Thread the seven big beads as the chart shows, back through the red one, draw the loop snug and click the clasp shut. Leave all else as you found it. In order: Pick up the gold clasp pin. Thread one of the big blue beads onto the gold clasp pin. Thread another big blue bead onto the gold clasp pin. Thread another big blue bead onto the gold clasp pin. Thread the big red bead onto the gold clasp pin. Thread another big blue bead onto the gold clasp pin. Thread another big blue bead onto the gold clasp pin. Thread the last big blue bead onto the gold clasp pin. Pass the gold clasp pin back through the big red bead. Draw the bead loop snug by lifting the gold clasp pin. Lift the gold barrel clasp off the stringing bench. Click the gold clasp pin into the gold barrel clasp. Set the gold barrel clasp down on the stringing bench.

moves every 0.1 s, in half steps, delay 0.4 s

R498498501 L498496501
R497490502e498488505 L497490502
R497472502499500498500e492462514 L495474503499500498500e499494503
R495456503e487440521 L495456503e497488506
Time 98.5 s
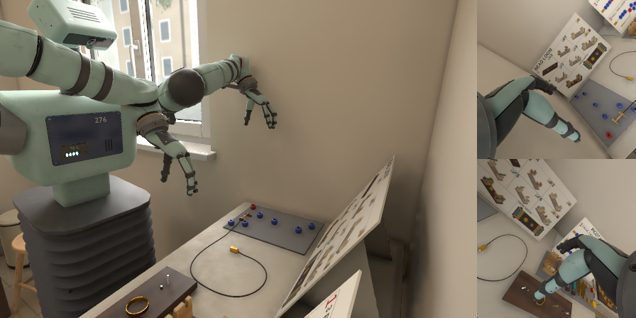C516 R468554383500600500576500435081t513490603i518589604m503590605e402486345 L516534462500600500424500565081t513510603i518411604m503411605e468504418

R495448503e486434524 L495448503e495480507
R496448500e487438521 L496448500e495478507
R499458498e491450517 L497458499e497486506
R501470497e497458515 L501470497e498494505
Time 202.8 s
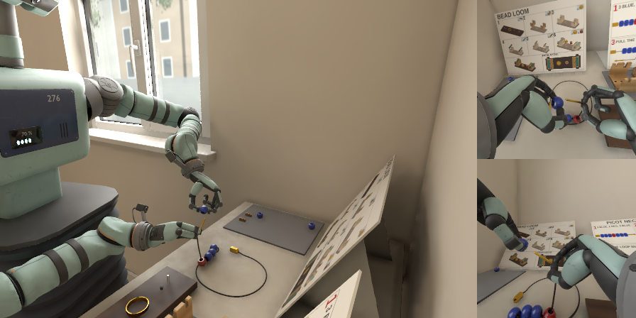C516 R477590392582541540557446438000t515533591i516544592m506538553e389582327 L478583405486584447401489510008t515475590i515446591m505462553e452534504

L488514475
L486514476
L489508485
hold
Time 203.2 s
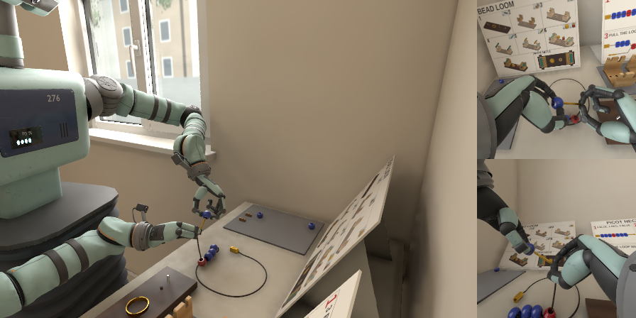C516 R477590392582541540557446438000t515533591i516544592m506538553e389582327 L479586401476584452403483519008t515475590i515446591m505462553e455533500

Rt502508496i502490492
Rt502505498i502493495m500500499
Rt501504499i501494496 Lt501496499i501504499
L499496498503502498500t500499500i500502500
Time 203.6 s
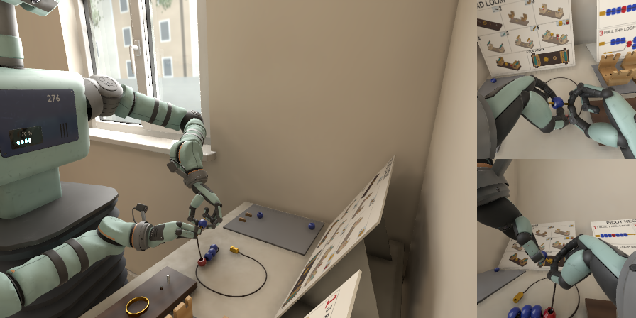C516 R477590392582541540557446438000t515532591i516544592m506538553e389582327 L477589397476584452403483519008t515475590i515446591m505462553e456537496

L498496497507502496500t500501500i500499500e512488489
Rt501504498 L496496497517504493500t500501500e519484480
L497496499527508492500t500502500i500498499
Rt501505498 L499494498531510490500t500503500i500498499
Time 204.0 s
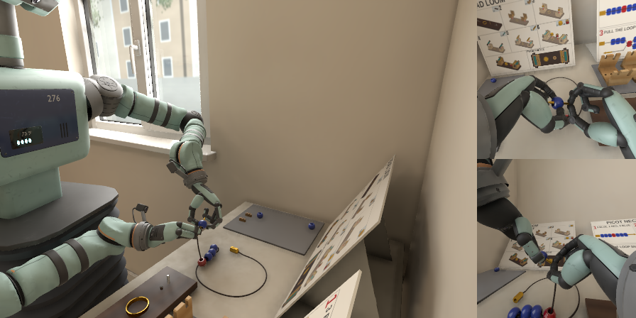C516 R477590392582541540557446438000t515532591i516544592m506538552e389582327 L477589397476584452403483519009t515475590i515446591m505462553e456537496

L498494497531510490500t499502500
Rt501506497 L498494497531508490500
L499494498531508490500
Rt501507496i502493495 L499492498531510490500
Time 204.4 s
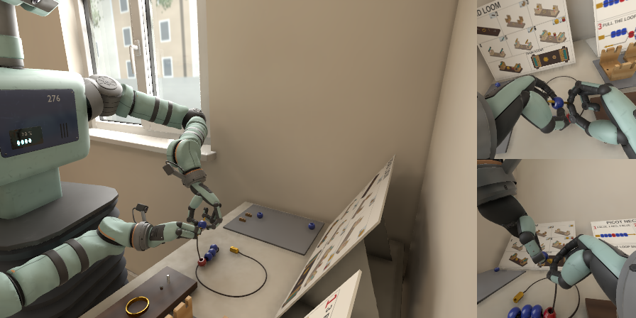C516 R477590392582541540557446438000t515532591i516543592m506538552e389582327 L478589397479592466403486521012t515478590i515444591m505462553e461533490

Rt501508496i502492495 L499492498533510489500
Rt501509495i502491494 L499494498533508489500
Rt501510495 L499494498531508490500
L499492498531510490500m500501504
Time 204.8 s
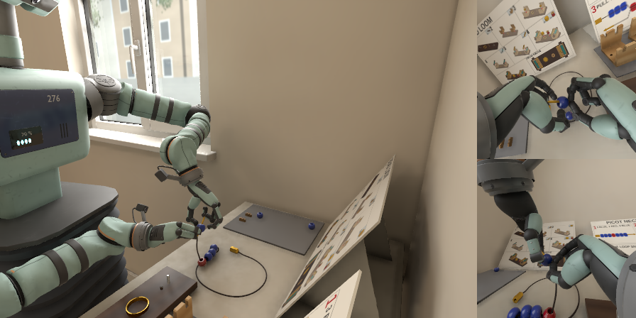C516 R477590392582541540557446438000t516532591i516543591m506538552e389582327 L478589398485598489404488525014t514479590i515443591m505462553e466529481

L497492499531510490500i499499501m500500505
L500492500531508490500m500500505
L500492500529508491500m500500505
L498494501518506495500m500501504
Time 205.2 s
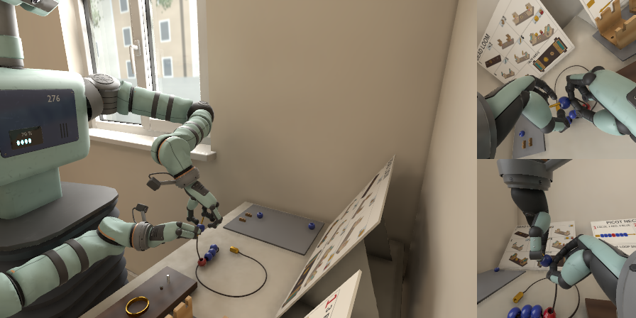C516 R477590392582541540557446438000t515532591i516543591m506538552e389582327 L478588398492599510405490528014t514479590i515443591m505462553e469527473

L497496499505502497500
hold
Lm500500501
hold
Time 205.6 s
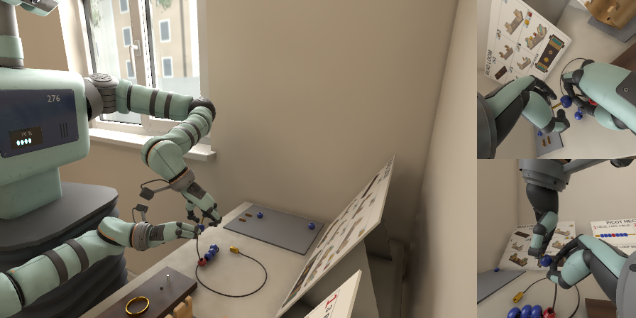C516 R477590392582541540557446438000t515532592i516543591m506538552e389582327 L479587399502594534406490533014t514479590i514442592m505463560e471523462

hold
L498498501
L497500502
hold
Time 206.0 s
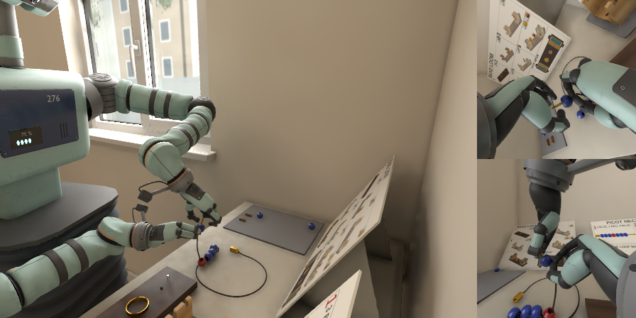C516 R477590392582541540557446438000t515532592i516543591m506538552e389582327 L479587399503594535406490533014t514479590i514442592m505464562e471523462

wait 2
L496492497t501495500i501505500
L494488497
Li501506500
Li500505500
Lt500499500i500505500
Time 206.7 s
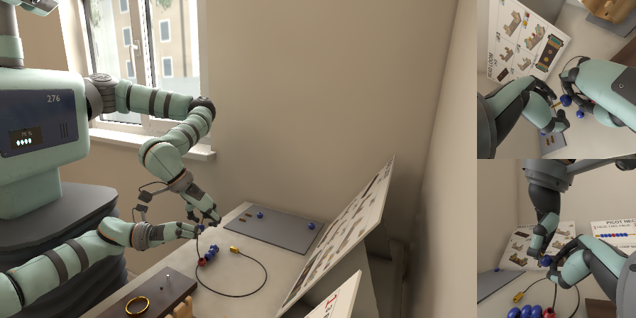C516 R477590392582541540557446438000t515532592i516543591m506538552e389582327 L479587399503594535406490533014t514479590i514442592m505464562e471523462

Lt500499500i501506500
Rt501510494 Lt500498500i501506500
L497496499t500497500i501506499
Lt500496500
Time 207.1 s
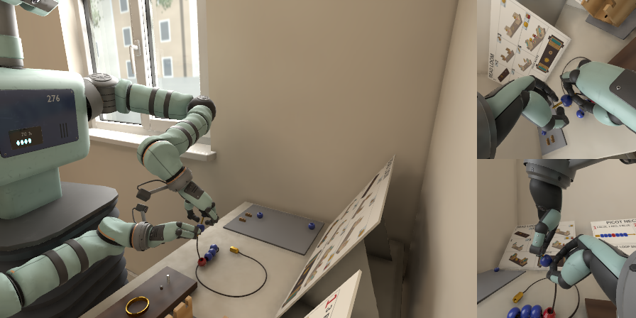C516 R477590392582541540557446438000t515532592i516543591m506538552e389582327 L478586399503594535406490533005t515474590i515449592m505464562e471522462

Lt500496500i500501500
Lt500496500
Lt500500499i500501499
Lt500497498i501506497m500500499
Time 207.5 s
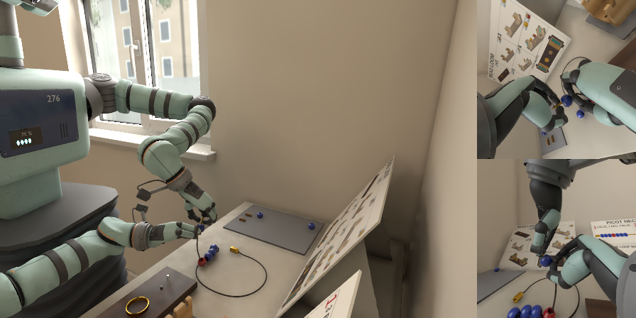C516 R477590392582541540557446438000t515532591i516543591m506538552e389582327 L478586399503594535406490533000t515472591i516455592m505464562e471522462

Lt501493496i502509495m500500497
Lt501491495i502509494
Lm500500497
Lt501491496i502509494m500500497
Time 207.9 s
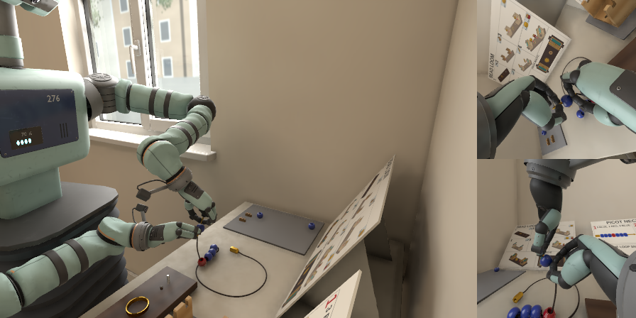C516 R477590392582541540557446438000t515532591i516543591m506538552e389582327 L478586399503594535406490533000t515469591i516455592m505464562e471522462

hold
Rt500508495i501494496 Lm500500497
Rt500503499i500498499
Rt500499500i500501500
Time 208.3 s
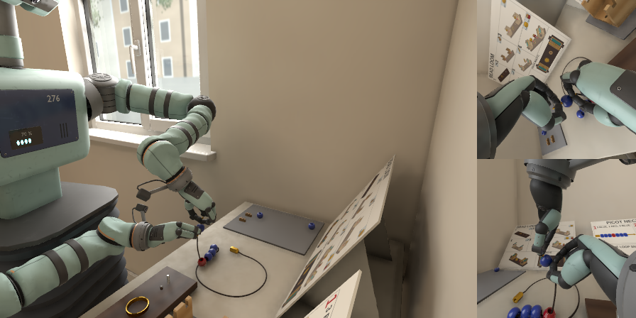C516 R477590392582541540557446438000t515532591i516543591m506538552e389582327 L478586399503594535406490533000t515468590i516457591m505463558e471522462

Rt500498500 Li502510493m500500498
Rt500497500i500502500
Rt500497500i500503500
Rt500494500i499507500m500500502 Lm500499499
Rt499490499i498512500m500499505
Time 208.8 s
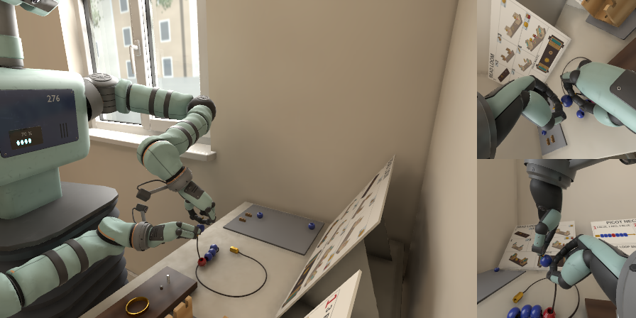C516 R477590392582541540557446438000t515531591i516544591m506538552e389582327 L478586399503594535406490533000t515468590i516457592m505463555e471522462

Rt499488500i498515500 Lt500494497i501506496m500499499
Rt499492500i499510500m500500505 Lt500496498i501505497
Rm500500505
Rm500500505
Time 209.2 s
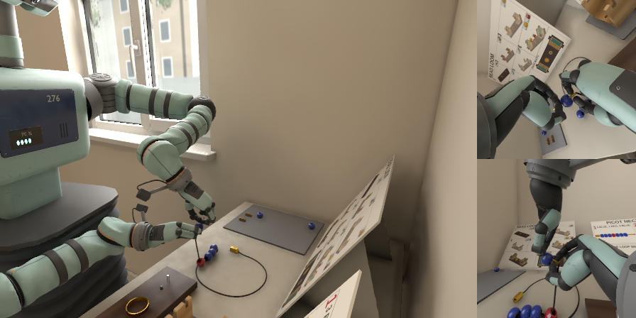C516 R477590392582541540557446438005t515526591i515549591m506538553e389582327 L478586399503594535406490533000t515468590i516458591m505463553e471522462

Rt500500499
hold
hold
hold
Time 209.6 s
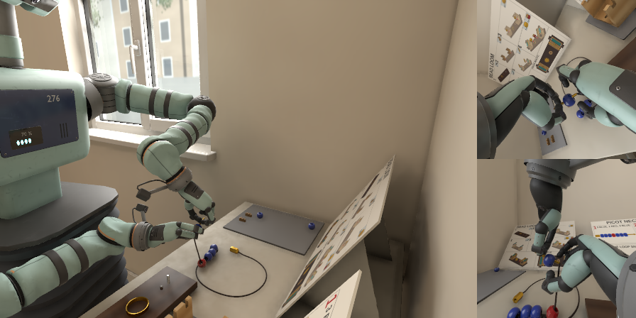C516 R477590392582541540557446438020t514517591i514561591m506537559e389582327 L478586399503594535406490533000t515468590i517458592m505462553e471522462

hold
hold
hold
L496494497512500493500
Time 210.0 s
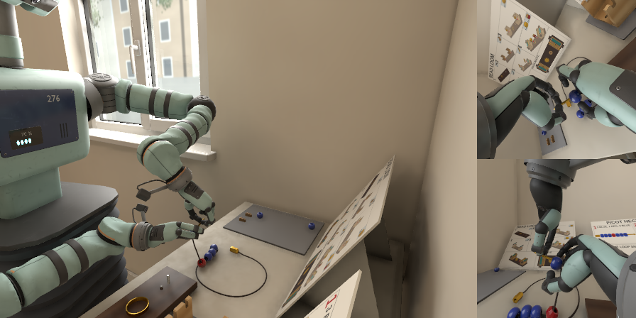C516 R477590392582541540557446438020t514517590i514561591m506537562e389582327 L478586399503594535406490533000t515469591i518458592m505462553e471522462

L495492496523500487500
L494490494527500487500
L494490494525500488500
L495492496516500491500
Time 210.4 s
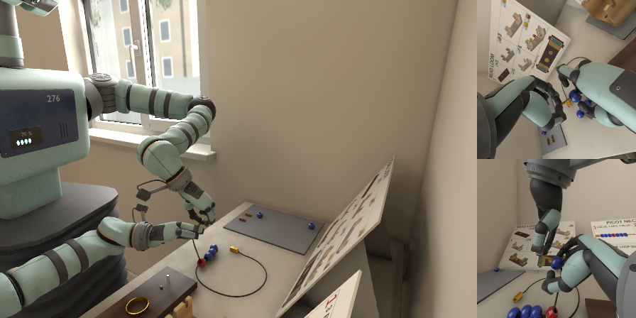C516 R477590392582541540557446438020t514517590i514561591m506537562e389582327 L478586399503593536406490533000t515469591i518458592m505462553e471522459

L497496499503500496500
L499500503490500506500t502495498
L501502506479500512500
L500504509474500515500
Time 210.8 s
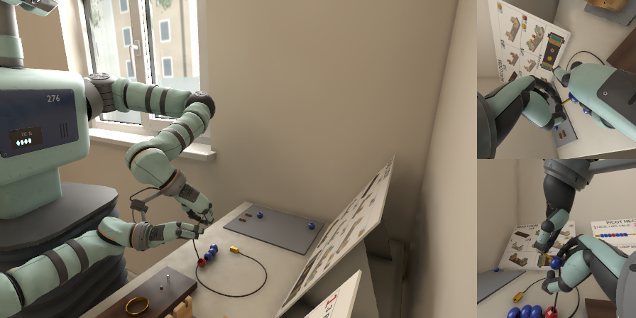C516 R477590392582541540557446438020t514517590i514561591m506537562e389582327 L478584398511585551405493532000t515469591i518458592m505462553e471519450

L501504506476500514500
L500502504484500509500
hold
L497496499
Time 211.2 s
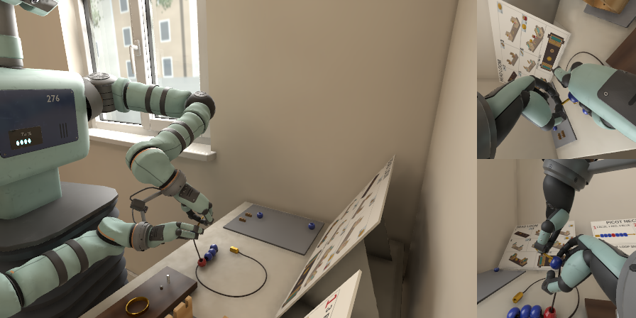C516 R477590392582541540557446438020t514517590i514561591m506537562e389582327 L478585398508588546406492532000t515469591i518458592m505462553e471520454

hold
hold
hold
hold
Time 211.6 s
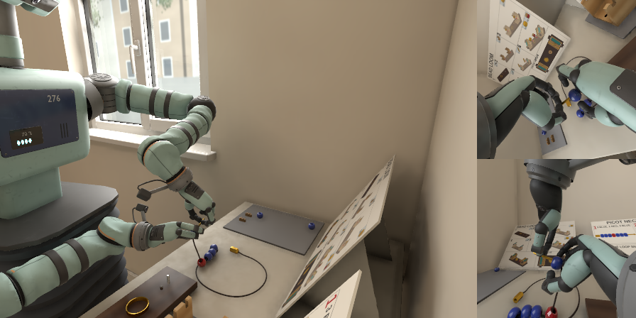C516 R477590392582541540557446438020t514517590i514561591m506537562e389582327 L478586399502593535406490533000t515469591i518458592m505462553e471522462

hold
hold
L496494497510500494500
L495492496521500488500
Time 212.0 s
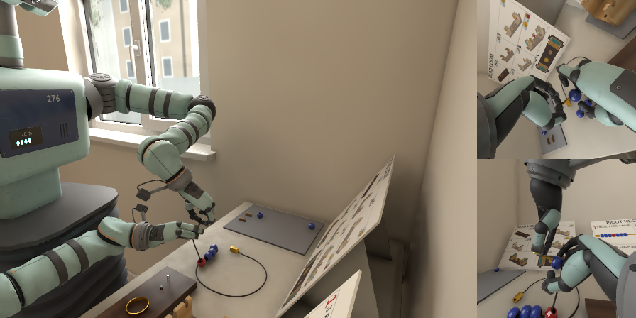C516 R477590392582541540557446438020t514517590i514561591m506537562e389582327 L478586399502593536406490533000t515469591i518458592m505462553e471522462

L496490493526500485500
L495490491526500485500
L493490492527500487500
L494492494525500488500
L496494497514500492500
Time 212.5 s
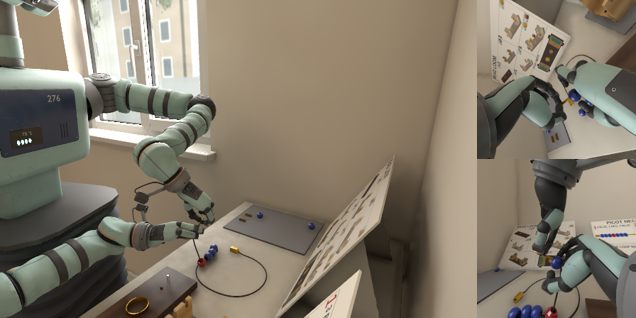C516 R477590392582541540557446438020t514517590i514561591m506537562e389582327 L478585399507589545406492532000t515469591i518458592m505462553e471520454

hold
L500498504490500506500
L501502506479500512500
L500504509473500513500
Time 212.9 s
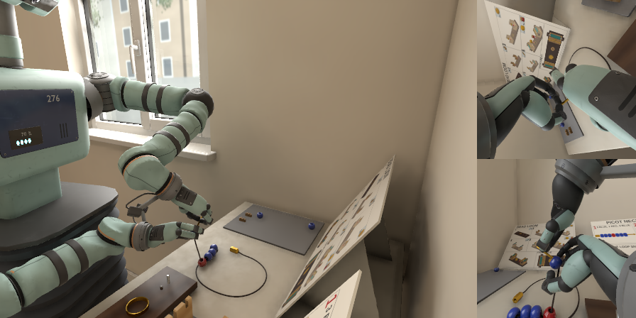C516 R477590392582541540557446438020t514517590i514561591m506537562e389582327 L478584398515579560405494531000t515469591i518458592m505462553e471516444

L500504509473500513500
L501502506475500512500
L502502503476500511500
L499500503485500506500
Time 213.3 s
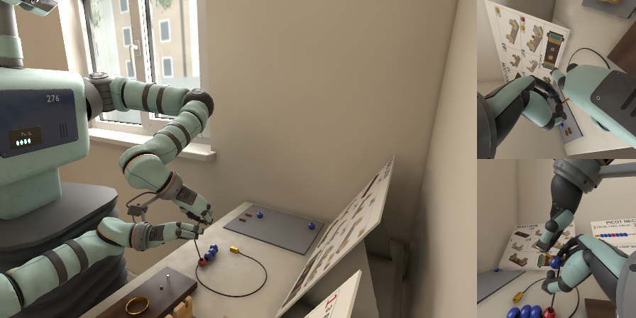C516 R477590392582541540557446438020t514517590i514561591m506537562e389582327 L478584398511584553405493531000t515469591i518458592m505462553e471519451

hold
L497498499498500501500
hold
hold
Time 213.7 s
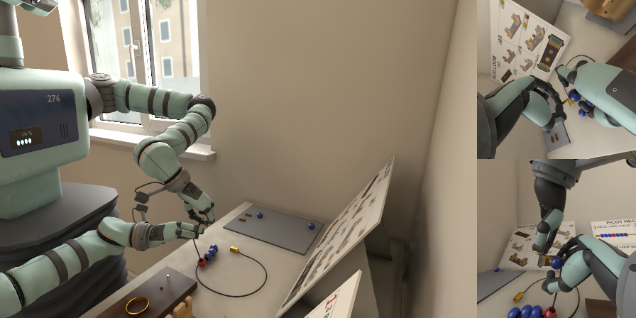C516 R477590392582541540557446438020t514517590i514561591m506537562e389582327 L478586399504593538406490533000t515469591i518458592m505462553e471522460

L498496501
hold
hold
hold
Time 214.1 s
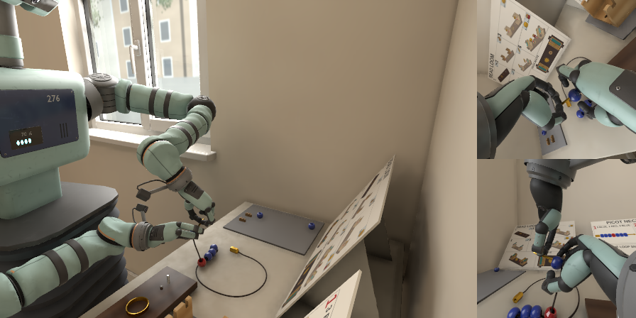C516 R477590392582541540557446438020t514517590i514561591m506537562e389582327 L478586399503594535406490533000t515469591i518458592m505462553e471522462

hold
L496494497514500492500
L494492494529500486500
L493490492532500484500
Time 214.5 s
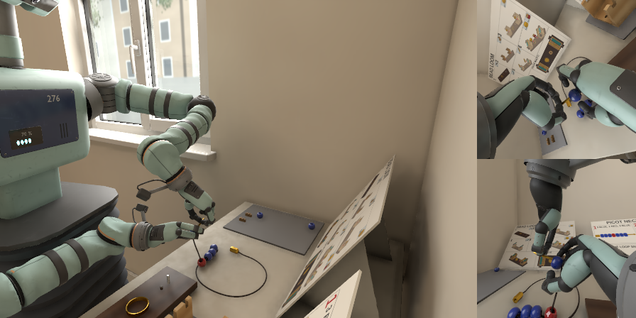C516 R477590392582541540557446438020t514517590i514561591m506537562e389582327 L478586399503594535406490533000t515469591i518458592m505462553e471522462

L493488492532500484500t502494497
L493490492533500481500t502495497e492482424
L493490492530500483500
L497492495519500489500
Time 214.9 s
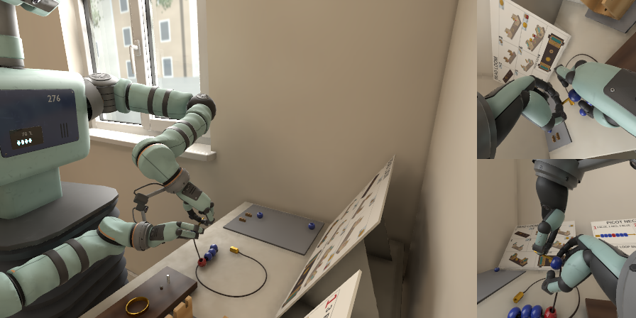C516 R477590392582541540557446438020t514517590i514561591m506537562e389582327 L478585399509588547406492532000t515469591i518458592m505462553e471519451

L497496499505500497500
L497500504486500508500
L500502509474500515500
L504504511468500516500
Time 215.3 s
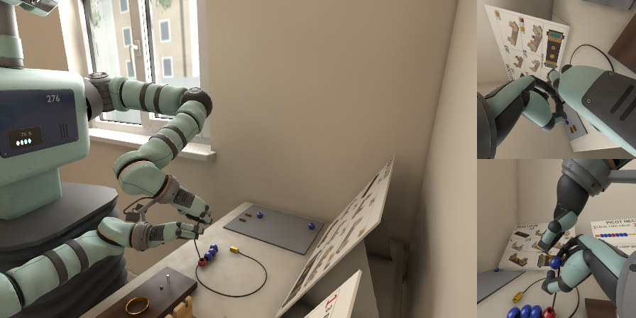C516 R477590392582541540557446438020t514517590i514561591m506537562e389582327 L478583398519573566405497531000t516469590i518458592m505462553e470515438

L503506510466500517500
L502506508466500517500e498536579
L501504506469500515500e493532570
L500500504482500508500
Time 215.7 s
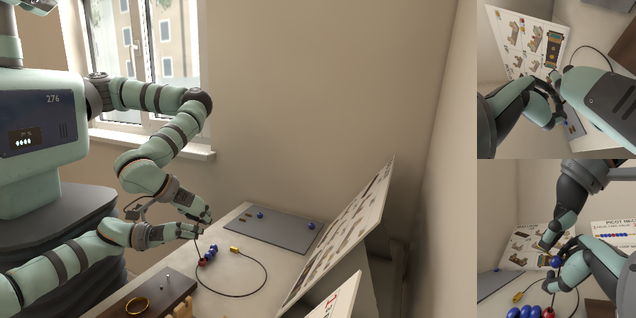C516 R477590392582541540557446438020t514517590i514561591m506537562e389582327 L478583398515579559405495531000t516469590i518458592m505462553e471517444

hold
L497498499
L497498499500500500500
hold
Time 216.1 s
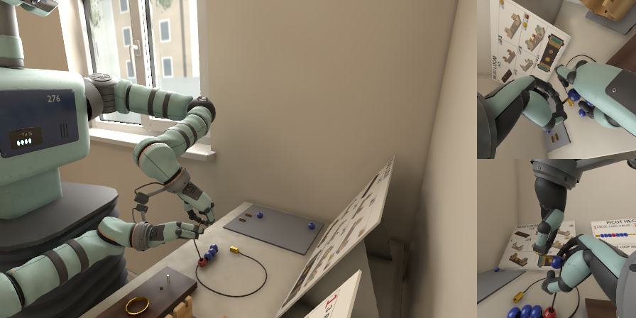C516 R477590392582541540557446438020t514517590i514561591m506537562e389581327 L478586399503593537406490533000t516469590i518458592m505462553e471524462

hold
hold
L497496499
hold
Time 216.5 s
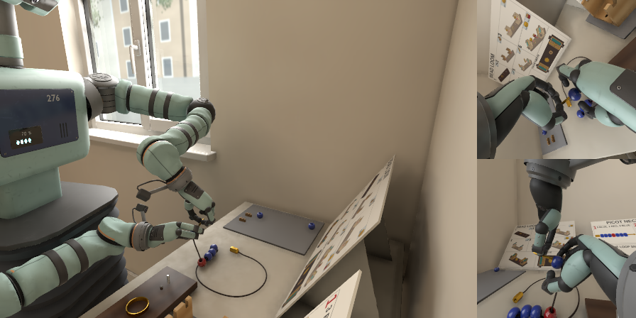C516 R477590392582541540557446438020t514517590i514561591m506537562e389581327 L478586399503593535406490533000t516469590i518458592m505462553e471524462

hold
hold
hold
hold
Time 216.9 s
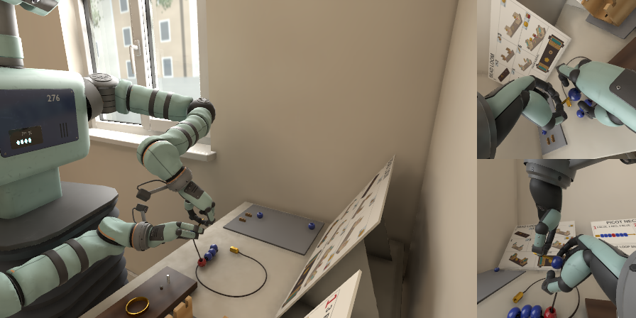C516 R477590392582541540557446438020t514517590i514561591m506537562e389581327 L478586399503593535406490533000t516469590i518458592m505462553e471524462

hold
hold
hold
hold
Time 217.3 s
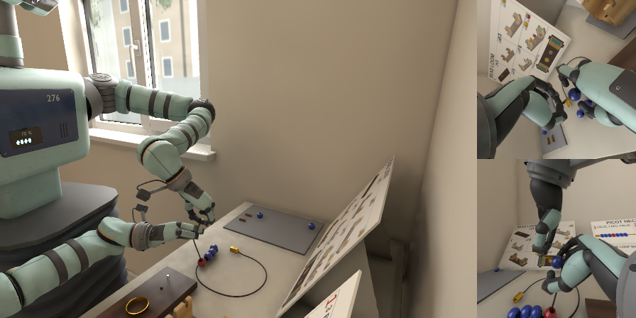C516 R477590392582541540557446438020t514517590i514561591m506537562e389581327 L478586399503593535406490533000t516469590i518458592m505462553e471524462

hold
hold
hold
hold
hold
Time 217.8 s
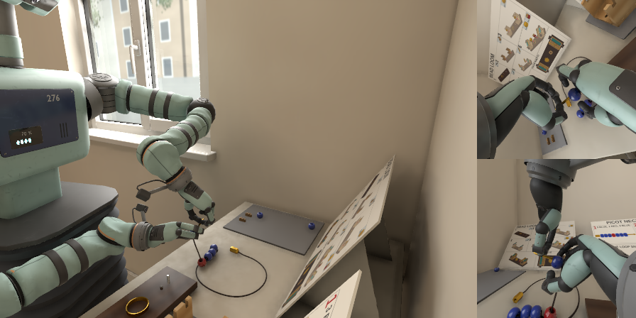C516 R477590392582541540557446438020t514517590i514561591m506537562e389581327 L478586399503593535406490533000t517469590i518458592m505462553e471524462

hold
hold
hold
hold
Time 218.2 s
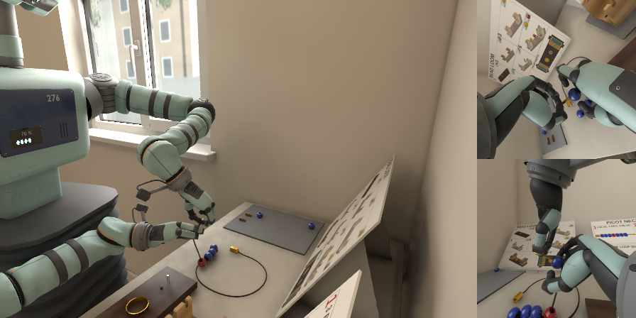C516 R477590392582541540557446438020t514517590i514561591m506537562e389581327 L478586399503593535406490533000t517469590i518458592m505462553e471524462

hold
hold
hold
hold
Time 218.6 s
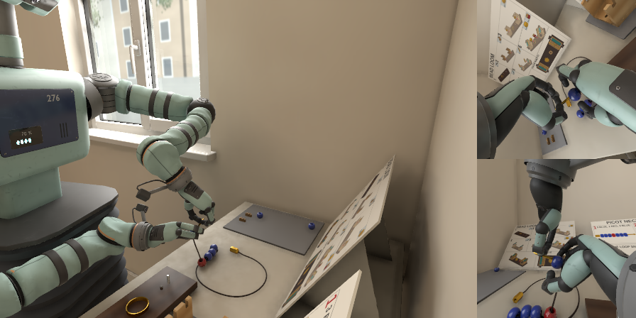C516 R477590392582541540557446438020t514517590i514561591m506537562e389581327 L478586399503593535406490533000t517469590i518458592m505462553e471524462

hold
hold
hold
hold
hold
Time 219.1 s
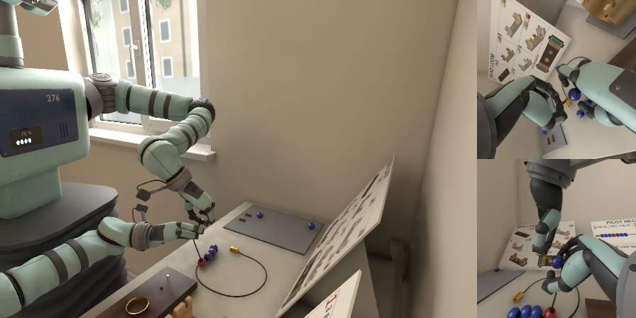C516 R477590392582541540557446438020t514517590i514561591m506537562e389581327 L478586399503593535406490533000t517469590i518458592m505462553e471524462

hold
hold
hold
hold
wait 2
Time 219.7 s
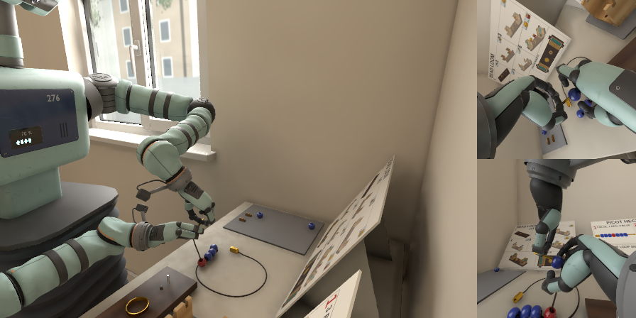C516 R477590392582541540557446438020t514517590i514561591m506537562e389581327 L478586399503593535406490533000t517469590i518458592m505462553e471524462

hold
hold
hold
hold
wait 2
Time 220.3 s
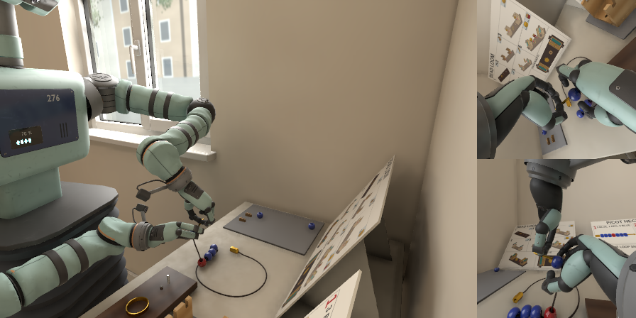C516 R477590392582541540557446438020t514517590i514561591m506537562e389581327 L478586399503593535406490533000t517469590i518458592m505462553e471524462

hold
hold
hold
hold
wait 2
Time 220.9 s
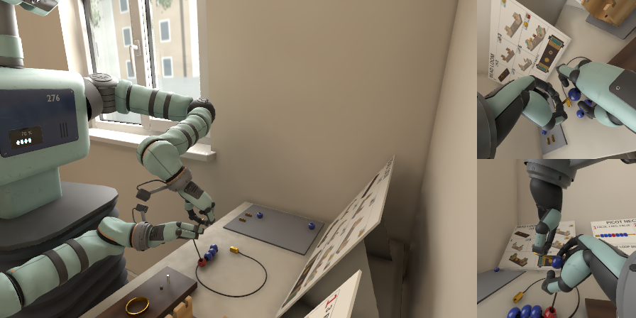C516 R477590392582541540557446438020t514517590i514561591m506537562e389581327 L478586399503593535406490533000t517469590i518458592m505462553e471524462

hold
hold
hold
hold
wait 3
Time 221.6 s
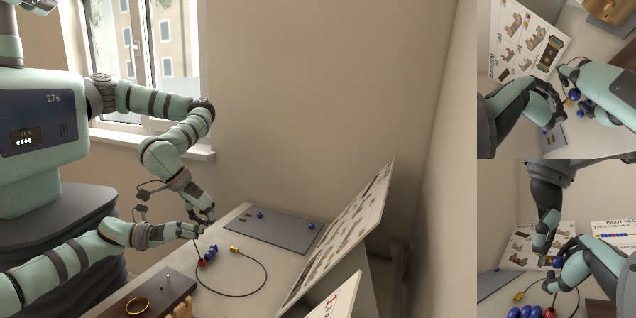C516 R477590392582541540557446438020t514517590i514561591m506537562e389581327 L478586399503593535406490533000t517469590i518458592m505462553e471524462

hold
hold
hold
hold
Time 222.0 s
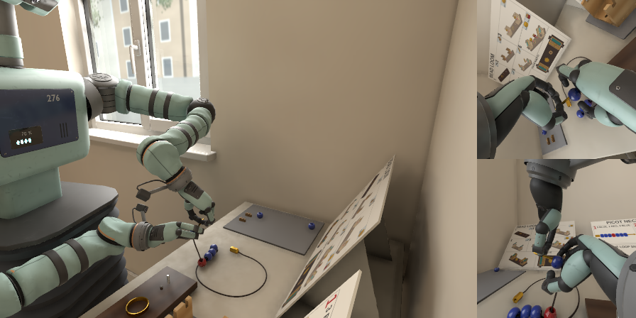C516 R477590392582541540557446438020t514517590i514561591m506537562e389581327 L478586399503593535406490533000t517469590i518458592m505462553e471524462

hold
hold
hold
hold
